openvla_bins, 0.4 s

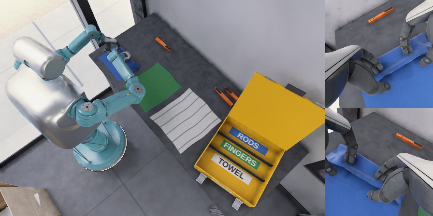R -276 -328 1562, -30 25 92, 74 -54 39, 36, tips 15 21 124, 21 72 126, 4 74 125. L -339 -395 1592, 10 69 72, -79 49 -36, 36, tips 15 -21 125, 21 -72 125, 4 -73 125. Base. Camera 1339, -4 -39 -92

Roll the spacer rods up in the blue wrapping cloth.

120 135 126 128 126 127 95 128 128 128 128 128 128 128 128 128 120 135 126 128 129 128 97 128 128 128 128 128 128 128 128 128 128 128 128
